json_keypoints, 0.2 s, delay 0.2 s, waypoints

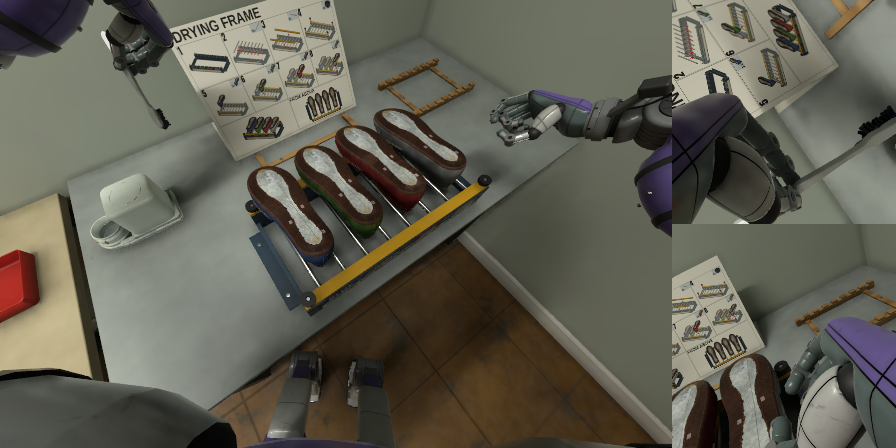R 544 -261 193, -13 81 -57, 99 12 -5, 13, tips 17 27 107, 17 67 108, 6 44 74, -10 40 66. L 521 399 292, -20 76 -62, -70 33 63, 0, tips 15 -38 124, 21 -52 125, 3 -52 124, -12 -52 121. Base. Head 6 63. Camera 132 6 536, 45 5 -89, 10 -100 0
{"right": {"points": [559.3, -358.6, 261.4, 527.8, -263.4, 193.5, 560.3, -259.5, 191.7], "thumb": [17.1, 27.4, 106.6], "index": [17.4, 66.6, 107.9], "middle": [6.4, 43.8, 74.3], "ring": [-10.0, 40.3, 66.1]}, "left": {"points": [545.1, 307.8, 366.4, 513.7, 402.2, 298.6, 527.7, 395.7, 285.9], "thumb": [15.4, -37.5, 123.9], "index": [21.3, -51.9, 124.9], "middle": [3.1, -52.2, 124.3], "ring": [-12.3, -51.9, 120.8]}, "base": [0.0, 0.0, 0.000], "head": [0.100, 1.099]}

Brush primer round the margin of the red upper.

{"right": {"points": [559.4, -357.2, 261.4, 527.2, -262.6, 192.9, 560.6, -258.4, 191.2], "thumb": [17.1, 27.5, 106.6], "middle": [6.4, 43.8, 74.4], "ring": [-10.0, 40.3, 66.2]}, "left": {"points": [538.1, 384.8, 345.0, 477.3, 463.6, 277.1, 492.9, 461.2, 263.6], "thumb": [20.6, -73.4, 104.9], "index": [18.8, -29.5, 112.8], "middle": [4.3, -44.4, 120.2], "ring": [-11.9, -47.6, 118.9]}, "base": [0.0, -0.1, 0.000], "head": [0.100, 1.098]}
